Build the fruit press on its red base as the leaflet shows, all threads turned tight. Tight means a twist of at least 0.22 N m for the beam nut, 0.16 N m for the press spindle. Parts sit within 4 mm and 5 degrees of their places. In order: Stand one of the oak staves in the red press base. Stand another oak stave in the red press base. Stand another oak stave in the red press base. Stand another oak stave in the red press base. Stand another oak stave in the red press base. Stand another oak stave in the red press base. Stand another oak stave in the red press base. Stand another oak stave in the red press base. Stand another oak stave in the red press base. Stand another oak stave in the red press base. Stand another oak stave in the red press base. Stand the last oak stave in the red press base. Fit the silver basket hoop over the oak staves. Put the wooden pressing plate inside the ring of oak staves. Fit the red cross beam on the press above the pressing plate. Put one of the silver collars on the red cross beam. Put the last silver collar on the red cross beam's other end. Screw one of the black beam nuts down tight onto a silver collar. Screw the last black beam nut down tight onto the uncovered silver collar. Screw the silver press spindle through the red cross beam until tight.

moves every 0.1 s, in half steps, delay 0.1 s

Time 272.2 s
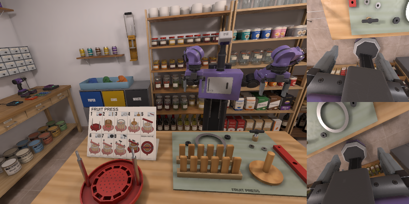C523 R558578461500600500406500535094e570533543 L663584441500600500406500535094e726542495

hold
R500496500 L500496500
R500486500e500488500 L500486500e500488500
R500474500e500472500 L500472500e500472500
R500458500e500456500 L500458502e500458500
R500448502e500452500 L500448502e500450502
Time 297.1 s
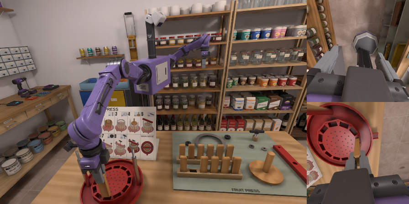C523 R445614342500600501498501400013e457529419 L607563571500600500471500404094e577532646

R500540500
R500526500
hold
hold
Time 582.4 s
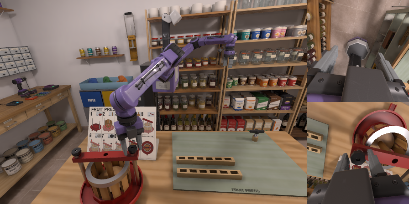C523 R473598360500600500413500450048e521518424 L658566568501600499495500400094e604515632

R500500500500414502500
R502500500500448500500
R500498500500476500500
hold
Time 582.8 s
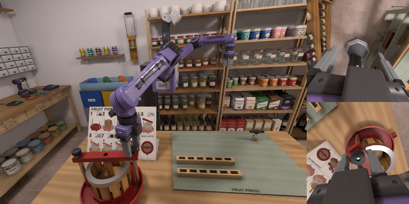C523 R473598360500600500457500410048e520516425 L658566568501600499495500400094e604515632

hold
R500500502500500500475
hold
hold
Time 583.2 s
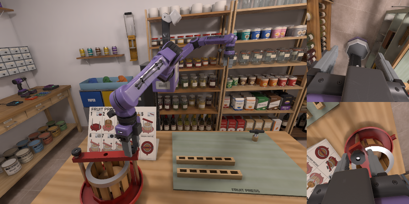C523 R473597360500600500460500408046e520516425 L658566568501600499495500400094e604515632

hold
R502500502500526500500
R502500502500570500500
R502500502500608500500e514514494
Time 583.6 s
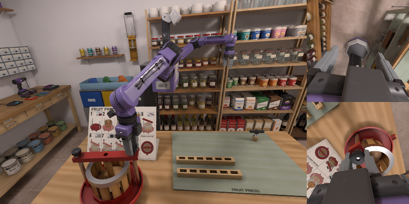C523 R473597360500600500456500410033e520516425 L658566568501600500495500400094e604515632

R500500500500624500500
R500500500500628500500
R500500500500630500500
R500500500500630500500e512514494
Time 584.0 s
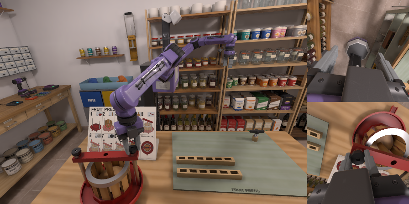C523 R473598360500600500407500464033e522518424 L658566568501600499495500400094e604515632

R500500500500628500500
R500500500500628500500
R500500500500628500500
R500500500500630500500e508510496
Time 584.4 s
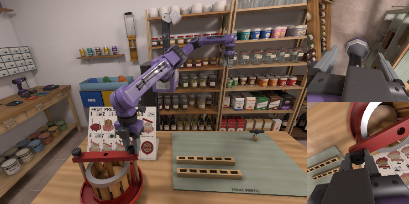C523 R473598360500600500411500545033e524520423 L658566568501600499495500400094e604515632

R500500500500630500500
R500500502500628500500
R500500502500628500500e504506498
R498500502500628500500
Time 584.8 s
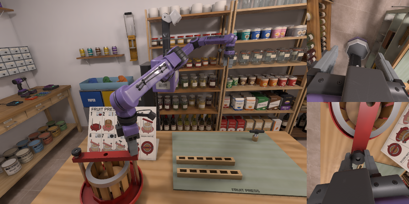C523 R473598360500600500474500596033e525522423 L658566568501600500495500400094e604515632

R498500502500630500500e506512496
R498500502500630500500
R500500502500630500500
R500500502500614500500
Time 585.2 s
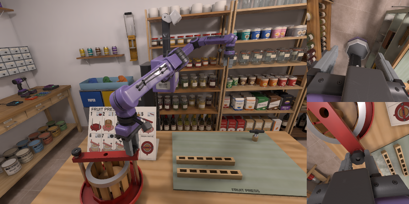C523 R473598360500600500554500584033e526523422 L658566568501600500495500400094e604515632

R500500502500586500500
R500500504500552500500
R500500504500524500500
hold
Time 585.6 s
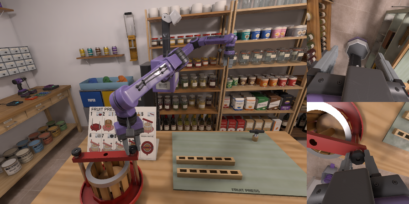C523 R473598360500600500592500539033e526523422 L658566568501600500495500400094e604515632

hold
hold
R500500504500500500515
hold
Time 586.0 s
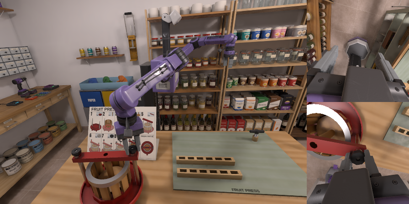C523 R473598360500600500593500536033e526523422 L658566568501600500495500400094e604515632

hold
hold
R500500498500474500500e502506498
R500500498500430500500
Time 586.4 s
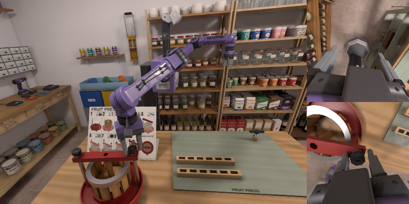C523 R473598360500600500593500537048e526523422 L658566568501600499495499400094e604515632

R500500500500392500500
R500498502500374500500e496496500
R500498502500372500500
R498500500500372500500
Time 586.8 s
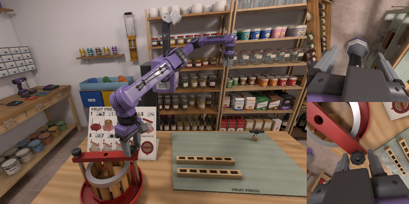C523 R473598360500600500550500587048e526523423 L658566568501600499495500400094e604515632

R500500500500372500500e496496500
R500500500500370500500
R500500500500370500500
R500500500500372500500e494494502
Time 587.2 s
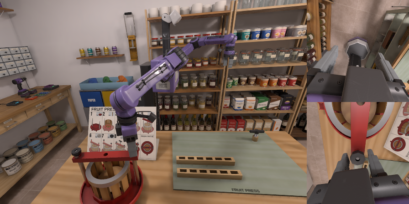C523 R473598360500600500469500595048e525522423 L658566568501600500495500400094e604515632

R500500502500372500500
R500498500500372500500
R500498500500372500500e494492502
R500500500500372500500
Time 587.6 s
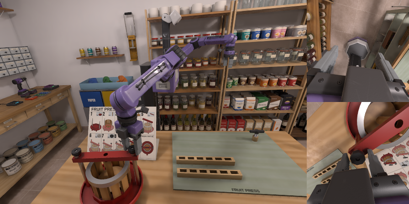C523 R473598360500600500409500541048e524520424 L658566568501600499495500400094e604515632

R500500500500370502500
R500500500500370502500
R500498500500372500500e494492504
R500500502500372500500
